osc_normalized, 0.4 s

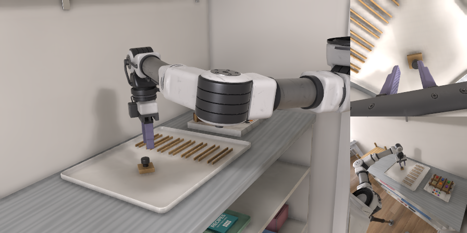R 732 121 80, 0 0 -100, -72 70 0, 38. Base. Camera 168 886 435, 50 -81 -29, -86 -51 -6

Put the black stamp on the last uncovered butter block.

[-0.004, 0.116, -0.090, -0.005, -0.001, -0.048, 0.31, 0.000, 0.000, 0.000]
